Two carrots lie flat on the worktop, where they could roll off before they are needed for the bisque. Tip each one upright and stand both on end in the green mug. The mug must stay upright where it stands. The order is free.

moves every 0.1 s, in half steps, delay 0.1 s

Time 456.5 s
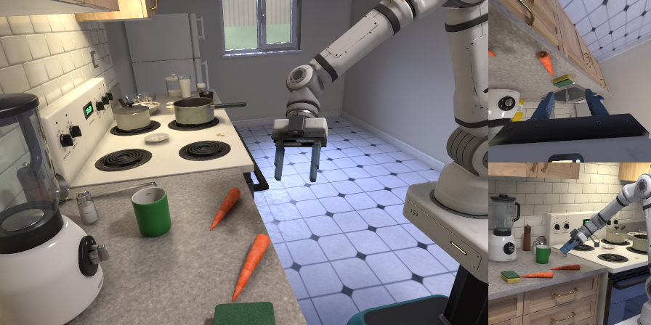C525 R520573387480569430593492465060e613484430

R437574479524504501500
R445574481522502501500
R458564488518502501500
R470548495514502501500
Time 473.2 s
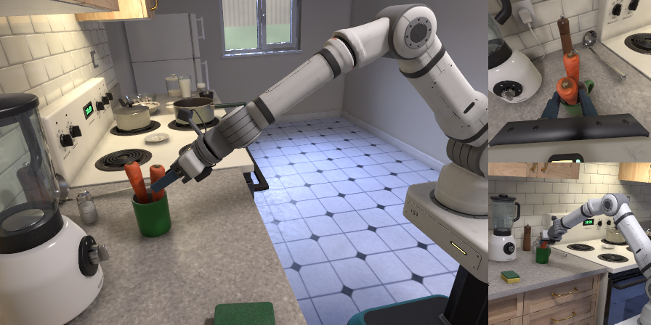C525 R447578404417555509514506599042e578507416

R502500500
hold
hold
hold
R514488501
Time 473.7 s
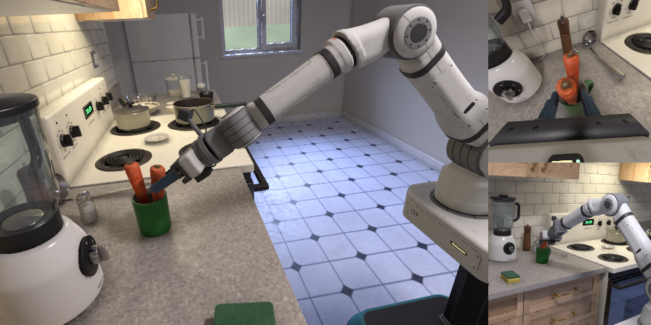C525 R447578404417555509514506599042e578507416

R530476497500500500504
R550458494
R562444493500500500524
R568434495
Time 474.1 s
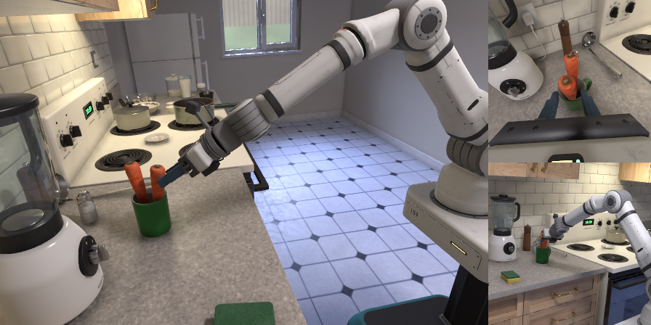C525 R454572404417555509514506599050e587499417

R564432495500500500525
R556434495
R546438494500500498508
R532452497
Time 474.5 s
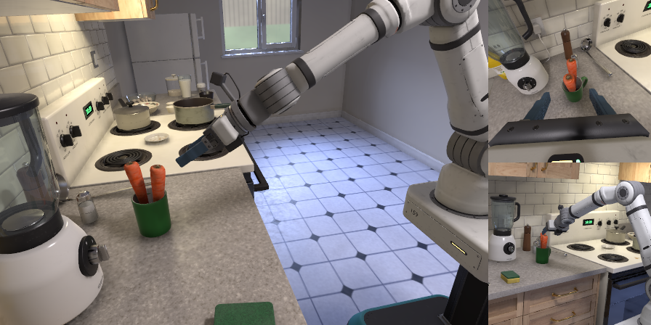C525 R468557402417555508514506599080e601490418

R520468499500500500500
R508486498
hold
hold
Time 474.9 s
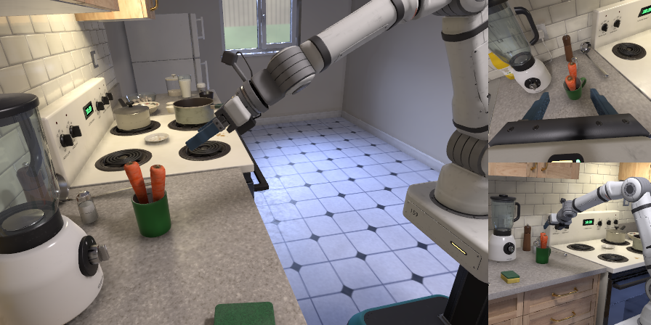C525 R472552402417555508514506599080e605488419

R500500502
hold
hold
hold
